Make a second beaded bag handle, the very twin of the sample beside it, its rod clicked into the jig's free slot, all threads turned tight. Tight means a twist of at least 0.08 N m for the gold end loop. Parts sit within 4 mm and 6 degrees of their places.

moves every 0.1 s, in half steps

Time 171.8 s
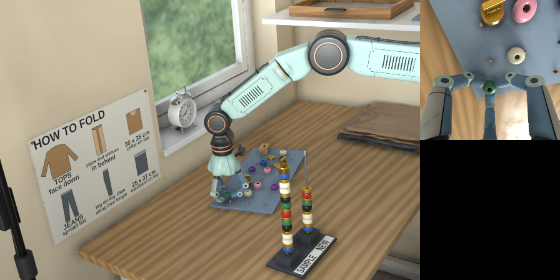C524 R492700601500600500538500408019t500482632i515508632m485508632e565593584

R512428486500508500500
R520414477500518500500
R530408466500526500500
R536410459499530498500
R538414455499530498500
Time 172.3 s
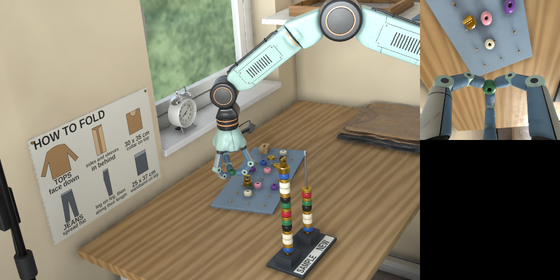C524 R497680595499600500524500403019t500482632i515508632m485508632e572570581

R540414451499530498500
R545416447500532497500
R548422444500532497500
R549426443499530498500
R550428440499530498500
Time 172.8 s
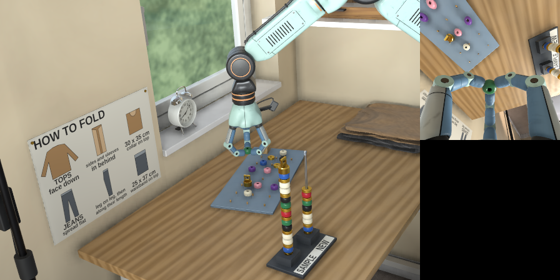C524 R508658581499600500495500400019t500482632i515508632m485508632e586549573

R553432438499532498500
R555436437499532498500
R556440433499530498500
R560446430500530497500
R561454429500532497500
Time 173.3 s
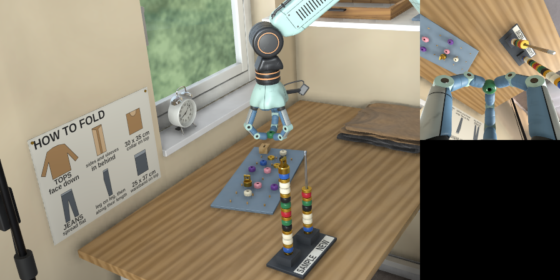C524 R525639562499600500464500407019t500482632i515508632m485508632e602534566

R561460426499530498500
R558470431499526498500
R551480439499520498500
R538490452499512498500
R527496466
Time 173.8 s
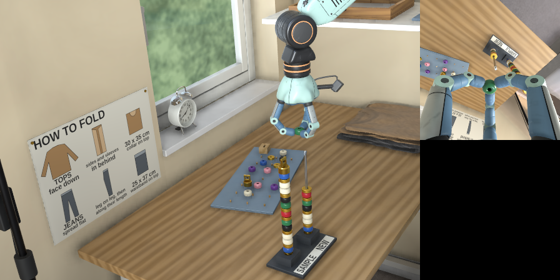C524 R539631545499600500445500416019t500482632i515508632m485508632e614527562

R514498482
hold
hold
hold
R502526499
